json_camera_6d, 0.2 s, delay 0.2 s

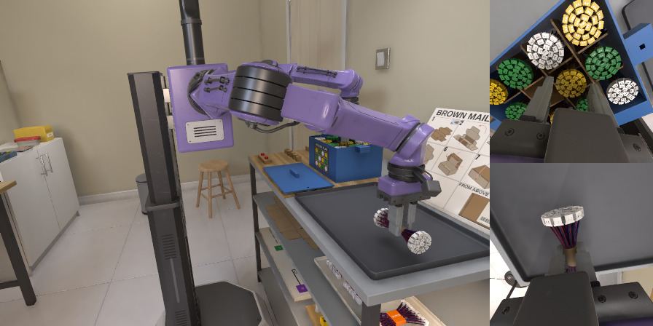R 351 147 643, 8 95 29, 98 -13 16, 17. L 400 -100 1113, 7 96 28, -56 27 -78, 53. Base. Camera 407, -7 -96 -29
{"right": {"position": [0.351, 0.147, 0.643], "rotation": [-0.194, -0.270, 0.943, 0.978, -0.131, 0.164], "gripper": 0.017}, "left": {"position": [0.400, -0.100, 1.113], "rotation": [0.824, 0.108, -0.556, -0.562, 0.272, -0.781], "gripper": 0.053}, "base": [0.000, 0.000, 0.000]}

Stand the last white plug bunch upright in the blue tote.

{"right": {"position": [0.342, 0.058, 0.692], "rotation": [-0.204, -0.435, 0.877, 0.978, -0.123, 0.167], "gripper": 0.008}, "left": {"position": [0.374, -0.142, 1.067], "rotation": [0.814, -0.035, -0.580, -0.572, 0.134, -0.809], "gripper": 0.068}, "base": [0.000, 0.000, 0.000]}
